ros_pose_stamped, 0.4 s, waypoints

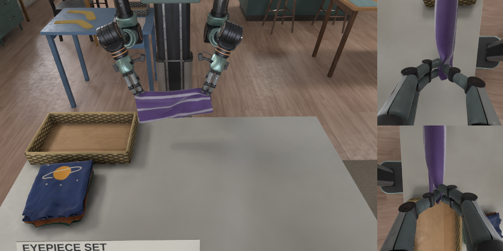R 390 -132 268, 18 36 -92, 98 1 19, 0, tips 0 -8 145, 12 4 147, -12 8 146. L 390 134 268, 18 -36 -92, -98 -1 -19, 2, tips 0 13 145, 12 -5 147, -12 -7 148. Base. Camera 1296 32 872, -75 3 -66, 4 100 0
right_pose: {position: {x: 0.3903, y: -0.1317, z: 0.2683}, orientation: {x: -0.678, y: -0.706, z: -0.194, w: 0.061}}
right_gripper: {position: 0.0000}
right_thumb: {thumb_x: 0.0000, thumb_y: -0.0079, thumb_z: 0.1454}
right_index: {index_x: 0.0115, index_y: 0.0036, index_z: 0.1470}
right_middle: {middle_x: -0.0115, middle_y: 0.0076, middle_z: 0.1463}
left_pose: {position: {x: 0.3904, y: 0.1335, z: 0.2685}, orientation: {x: 0.682, y: -0.702, z: 0.197, w: 0.062}}
left_gripper: {position: 0.0020}
left_thumb: {thumb_x: 0.0000, thumb_y: 0.0128, thumb_z: 0.1453}
left_index: {index_x: 0.0115, index_y: -0.0053, index_z: 0.1467}
left_middle: {middle_x: -0.0115, middle_y: -0.0074, middle_z: 0.1477}
base: {forward: 0.0000, left: 0.0000, turn_left: 0.000}

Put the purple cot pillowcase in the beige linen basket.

right_pose: {position: {x: 0.3909, y: -0.1294, z: 0.2686}, orientation: {x: -0.678, y: -0.706, z: -0.194, w: 0.062}}
right_thumb: {thumb_x: 0.0000, thumb_y: 0.0021, thumb_z: 0.1409}
right_index: {index_x: 0.0115, index_y: -0.0054, index_z: 0.1430}
right_middle: {middle_x: -0.0115, middle_y: -0.0003, middle_z: 0.1426}
left_pose: {position: {x: 0.3909, y: 0.1358, z: 0.2680}, orientation: {x: 0.682, y: -0.702, z: 0.196, w: 0.062}}
left_gripper: {position: 0.0000}
left_thumb: {thumb_x: 0.0000, thumb_y: 0.0019, thumb_z: 0.1410}
left_index: {index_x: 0.0115, index_y: 0.0029, index_z: 0.1428}
left_middle: {middle_x: -0.0115, middle_y: 0.0031, middle_z: 0.1429}
base: {forward: -0.0170, left: -0.1124, turn_left: -0.007}
